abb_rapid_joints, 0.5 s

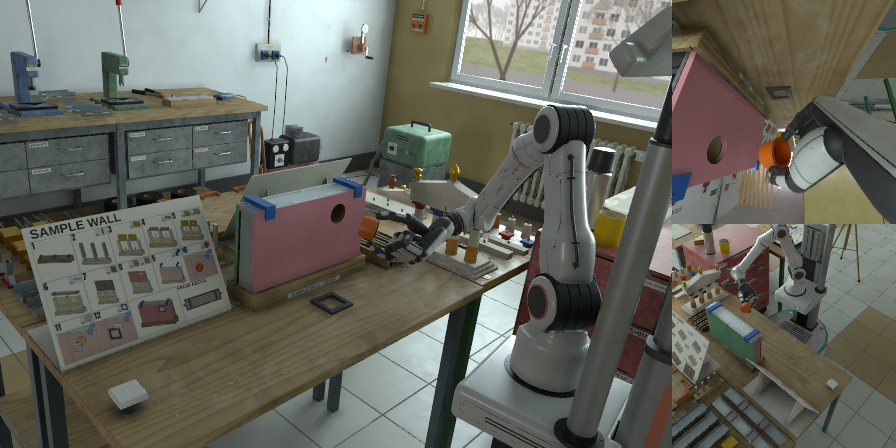R joints 41 17 125 41 100 35, 563 -56 199, 70 65 28, -12 50 -86, 36, tips 21 28 176, 22 106 178, 9 63 91, -15 59 81, -31 59 74. Torso joints 394. Base. Camera -182 1142 759, 55 -75 -36, -78 -62 9
MoveAbsJ [40.6,16.9,124.6,41.1,99.7,34.6], vmax, fine, tool0;
g_MoveTo 35.8;
Set_thumb [21.4,27.7,176.4];
Set_index [21.6,106.5,178.1];
Set_middle [9.1,63.1,91.5];
Set_ring [-14.5,59.4,81.4];
Set_little [-31.0,59.0,74.2];
Set_torso [394.1];
Set_base [0.0,0.0,0.0];

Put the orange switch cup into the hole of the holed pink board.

MoveAbsJ [39.6,19.1,128.9,50.8,106.3,41.2], vmax, fine, tool0;
g_MoveTo 21.0;
Set_thumb [21.7,33.6,175.8];
Set_index [21.5,100.1,176.8];
Set_middle [9.0,63.1,91.4];
Set_ring [-14.8,59.8,81.1];
Set_little [-30.5,58.9,74.2];
Set_base [0.0,-0.1,0.0];
